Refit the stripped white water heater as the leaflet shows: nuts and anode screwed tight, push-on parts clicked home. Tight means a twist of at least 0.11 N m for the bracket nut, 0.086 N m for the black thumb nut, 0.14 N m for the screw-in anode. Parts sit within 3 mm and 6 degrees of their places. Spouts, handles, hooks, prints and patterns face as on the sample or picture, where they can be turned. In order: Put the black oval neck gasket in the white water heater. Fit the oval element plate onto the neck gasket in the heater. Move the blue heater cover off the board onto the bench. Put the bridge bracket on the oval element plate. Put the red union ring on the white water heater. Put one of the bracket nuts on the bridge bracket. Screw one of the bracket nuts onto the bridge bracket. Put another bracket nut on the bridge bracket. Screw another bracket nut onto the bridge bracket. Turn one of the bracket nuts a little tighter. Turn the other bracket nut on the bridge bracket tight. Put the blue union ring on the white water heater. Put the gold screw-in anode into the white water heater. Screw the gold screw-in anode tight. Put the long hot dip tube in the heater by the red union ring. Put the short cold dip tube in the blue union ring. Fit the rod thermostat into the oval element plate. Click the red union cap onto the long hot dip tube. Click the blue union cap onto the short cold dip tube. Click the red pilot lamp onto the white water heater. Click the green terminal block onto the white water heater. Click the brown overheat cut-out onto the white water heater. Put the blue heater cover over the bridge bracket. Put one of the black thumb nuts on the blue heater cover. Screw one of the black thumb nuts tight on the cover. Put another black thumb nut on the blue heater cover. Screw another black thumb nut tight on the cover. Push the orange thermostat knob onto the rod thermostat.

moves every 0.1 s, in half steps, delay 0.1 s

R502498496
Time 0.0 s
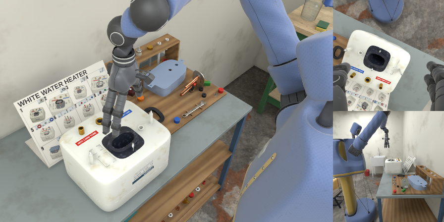C545 R482668422499600500461499408152t500408677i515590678m485590678e557570503

R502492496
R502480498e498486502
R502464498e498468502
R502452496e498458502
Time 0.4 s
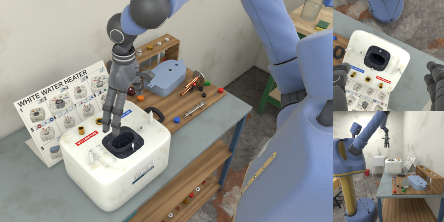C545 R482666422500600499461499408152t500408677i515590678m485590678e557569503

R502446496e500456500
R500448496e500456500
R500454496e498458502
R502456496e498460502
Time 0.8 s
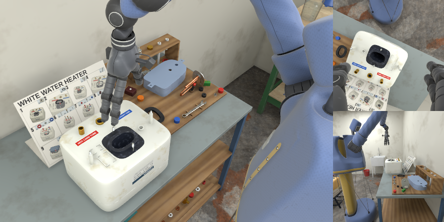C545 R482654421500600499461499408152t500408677i515590678m485590678e557556503

R502456498e498462502
R502462498e496464504
R502476496e492472505
hold
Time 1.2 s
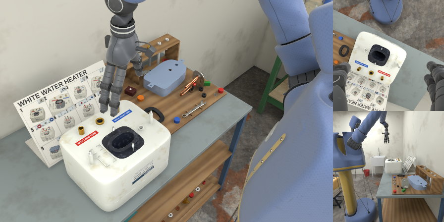C545 R482646422499600499461499408152t500408677i515590678m485590678e557550503

hold
hold
hold
hold
B501502497
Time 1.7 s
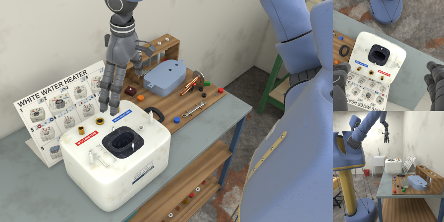C545 R482646422500600499461499408152t500408677i515590678m485590678e557548503

B503510487
B507521472
B511531456
B515540444
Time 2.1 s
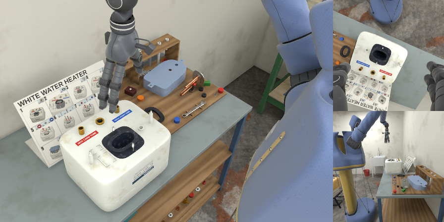C545 R480646425499600499456499410152t500408677i515590678m485590678e560548501

B518547436
B520550431
B520550430
B518548433
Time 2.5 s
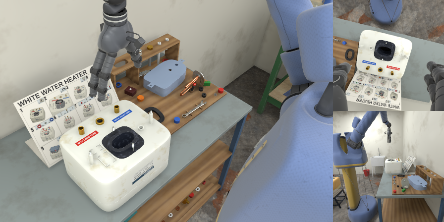C545 R476646435500600500442499419152t500408677i515590678m485590678e567548497

B516543441
B513535452
B509526465
B505514481
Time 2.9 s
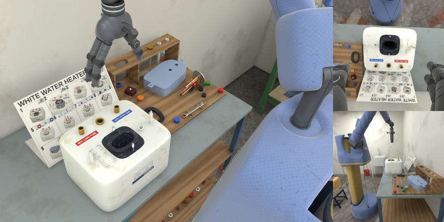C545 R473646448499600500427499432152t500408677i515590678m485590678e576548492

hold
hold
hold
hold
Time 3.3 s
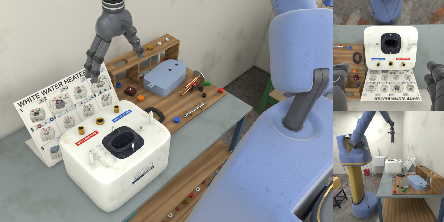C545 R474646449499600500426499433152t500408677i515590678m485590678e577548491

hold
hold
hold
hold
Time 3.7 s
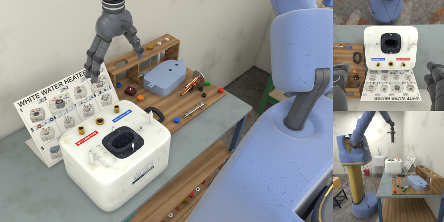C545 R473646449499600500426499433152t500408677i515590678m485590678e576548491

hold
hold
R500498496
hold
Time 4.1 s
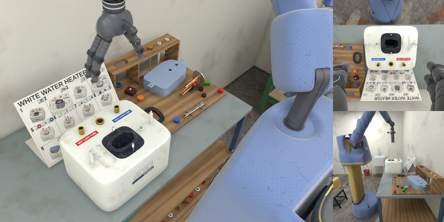C545 R474646449499600500426499433152t500408677i515590678m485590678e576548491

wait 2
R513506509e518492499
R525516522502500502500e538486500
R541526539e551498519
R553536553502498502500e557516538
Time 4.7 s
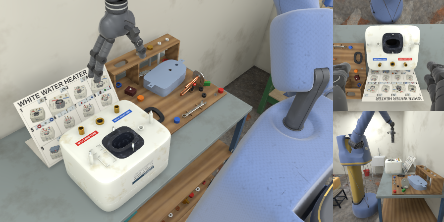C545 R476648452499600500426499433152t500408677i515590678m485590678e580546491

R560542564502498502500e563526550
R564544566504498502500e565530550
R564544564504498504500e567530548
R564546564e569532546
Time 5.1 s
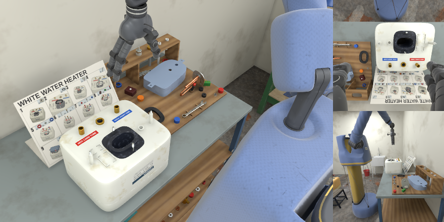C545 R489657466497600502427499432152t500408677i515590678m485590678e594551500

R564546564504500502500e571534544
R564546566504498502500e571538542
R564544566504498502500e573540539
R564544566504500502500e574540535
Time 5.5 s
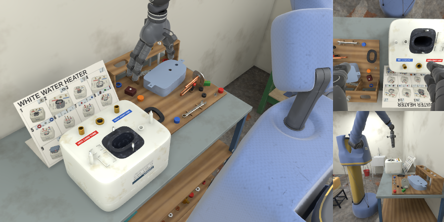C545 R503668481495600504428499431152t500408677i515590678m485590678e609558509

R566546566506500502500e576542533
R566544566506498502500e576546533
R564544566504498502500e578548529
R564544568504498502500e580550527
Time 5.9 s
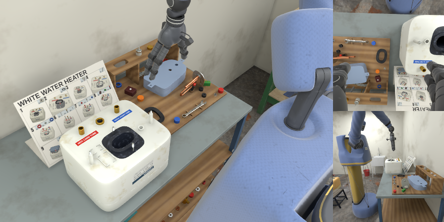C545 R517678496493600506428499430152t500408677i515590678m485590678e626567517

R566544566506498502500e580554525
R566544566506500502500
R564544566504500504500
R562546566504498504500
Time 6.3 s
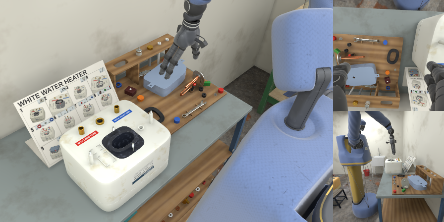C545 R533690514490599509429499430152t500408677i515590678m485590678e648582523

R562544564506498504500
R560542562
R554536555506500502500
R545530545
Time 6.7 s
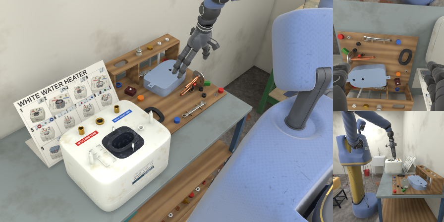C545 R546700528487599511430499429152t500408677i515590678m485590678e664596525

R534520532e540532497
R523514523e528522498
R511506511e518514499
hold
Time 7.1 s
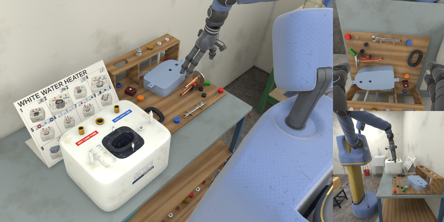C545 R553705535487598512430500429152t500408677i515590678m485590678e669601525

hold
R500496496
hold
hold
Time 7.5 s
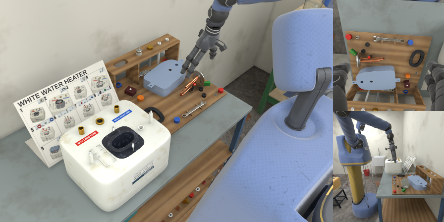C545 R553705536487598513430500429152t500408677i515590678m485590678e669600524

R500496496
R500494494
hold
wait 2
R489512491500488498500
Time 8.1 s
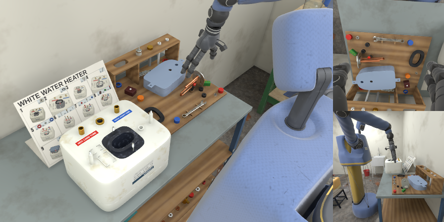C545 R553705535487598513430500429152t500408677i515590678m485590678e669600524

R477528483500476498500t500504500i500496500m500496500
R462548476500464496500t500512500i500488500m500488500
R452562469500454494500e437500524
R444572464499446492500t500510499i500490499m500490499
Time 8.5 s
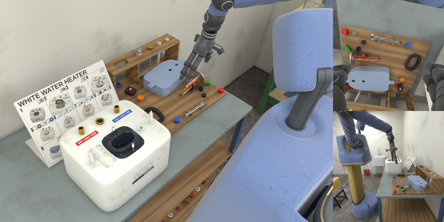C545 R547713532488599510446502416143t500416677i515582679m485582679e659600528

R441576462499444492500t500508499i500489499m500489499
R441578460500442494500t500507500i500489500m500489500
R441578460500440494500t500506500i500488500m500488500e405518526
R439578460500440494500t500506500i500487500m500487500e397518523
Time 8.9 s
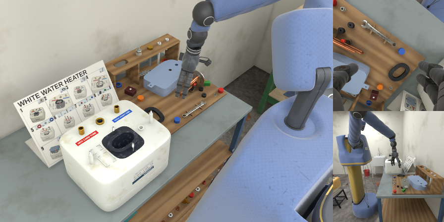C545 R536728525491599506480504402122t500426676i515570678m485570678e643601533

R437576460498442494500t500507500i500488500m500488500e391522519
R439578460498442494500t500508500i500488500m500488500e393528517
R441578462500442494500t500509500i500488500m500488500
R446574463500444494500t500509500i500488495m500488495
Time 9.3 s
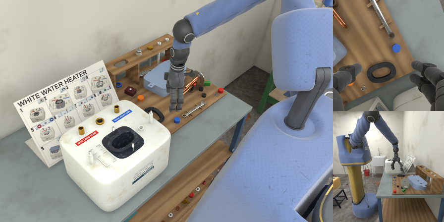C545 R523746517495600501525502403099t500434677i515555678m485555678e617604537

R450564467500452496500t500509500i500488490m500488490e412550508
R467552478500468498500t500510500i500486483m500486483e457564515
R485538487500486500500t500509500i500489487m500489487e489568517
R498518494500496500500t500512493i500490492m500490492e505544512
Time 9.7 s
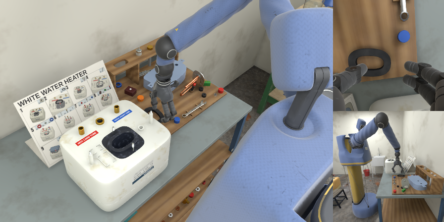C545 R513761511500600500556500417070t500445677i515538668m485538668e598614539

Rt500512488i500492498m500492498
Rt500512484
Rt500512488
Rt500509493
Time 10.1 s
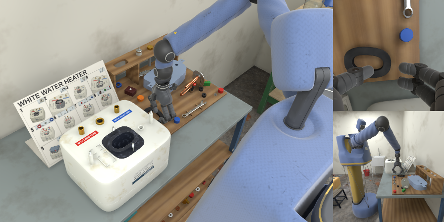C545 R513763511500600500558500419044t500461665i515527660m485527660e598619540

Rt500507498
Rt500501502
R500498498t500499502i500494498m500494498
R500498498t500503500i500499500m500499500
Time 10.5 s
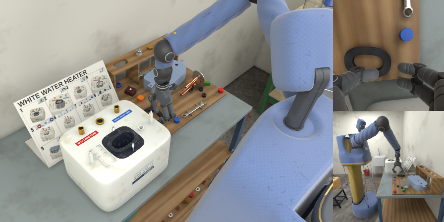C545 R513763511500600500558500419034t500470660i515526660m485526660e598619540

R500498498i500501500m500501500
hold
R500498498
hold
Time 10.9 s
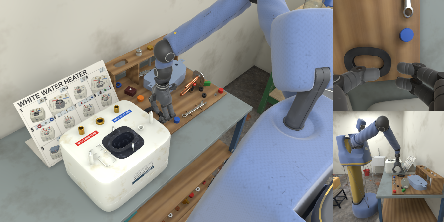C545 R513764511500600500558500419030t500473659i515526660m485526660e598619540

hold
R500512498e515534511
R502528500502500502500e517558515
R504536502e515552513
R500530500
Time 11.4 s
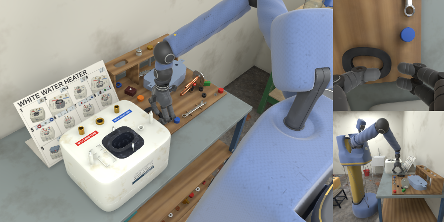C545 R513768511499600501558501418030t500473659i515526660m485526660e600627542

R498526496e500536506
R500522496e504536506
R502512498e506524504
hold
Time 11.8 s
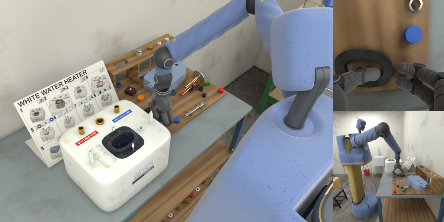C545 R513774511499600501558501419030t500473659i515526660m485526660e600633543

hold
Rt500504499i500496500m500496500
Ri500495500m500495500
Rt500504500
